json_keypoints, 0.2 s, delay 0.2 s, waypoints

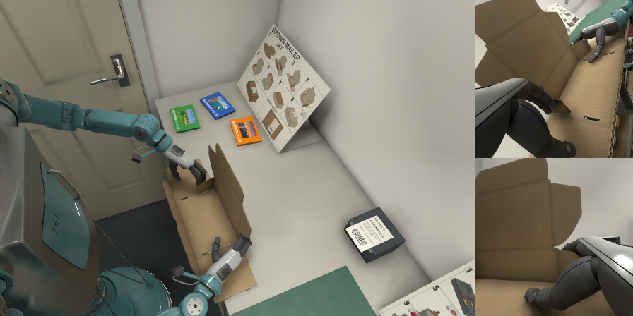R 493 -86 877, 37 79 -50, 87 -11 48, 62, tips 32 15 124, 21 94 125, 4 89 125. L 436 148 905, 7 -21 -98, -78 60 -18, 61, tips 15 -8 124, 21 -84 125, 4 -86 126. Base. Camera 355 -442 1781, 24 56 -79, 93 -37 2
{"right": {"points": [448.5, -180.6, 937.0, 457.0, -81.8, 858.1, 528.3, -90.7, 896.8], "thumb": [31.5, 14.8, 124.2], "index": [21.0, 93.7, 124.8], "middle": [4.1, 89.1, 125.5]}, "left": {"points": [427.4, 172.6, 1022.2, 403.9, 172.4, 897.7, 467.2, 123.4, 912.5], "thumb": [14.7, -8.3, 124.2], "index": [21.2, -83.7, 125.4], "middle": [4.1, -85.7, 125.6]}, "base": [0.0, 0.0, 0.000]}

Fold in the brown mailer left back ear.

{"right": {"points": [446.8, -175.8, 927.0, 451.5, -78.5, 843.4, 530.9, -87.6, 886.9], "thumb": [14.9, 3.3, 125.0], "index": [21.1, 89.7, 125.1], "middle": [4.1, 89.2, 125.4]}, "left": {"points": [415.0, 110.7, 1017.3, 422.1, 136.3, 893.3, 481.0, 82.8, 912.8], "thumb": [14.7, -8.4, 124.2], "index": [21.3, -85.2, 125.4], "middle": [4.1, -85.8, 125.6]}, "base": [-0.2, 0.0, -0.001]}
